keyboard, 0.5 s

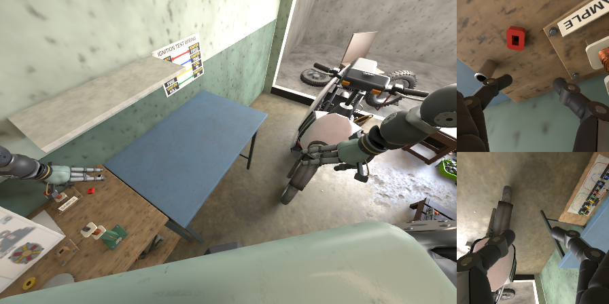R 362 463 290, -12 98 19, -97 -15 18, 46, tips 0 -32 145, 23 103 129, 0 31 147, -23 103 129. L -691 644 316, -2 97 24, -94 6 -33, 52, tips 0 36 145, 23 -102 130, 0 -34 147, -23 -97 134. Base. Head -10 53. Camera 1515, 0 80 60, 100 0 0

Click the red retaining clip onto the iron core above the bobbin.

L> d31 r2 s23 k1 e3 l1 x1 thumb 0 -2 0 middle 0 1 0 ring 0 0 -1
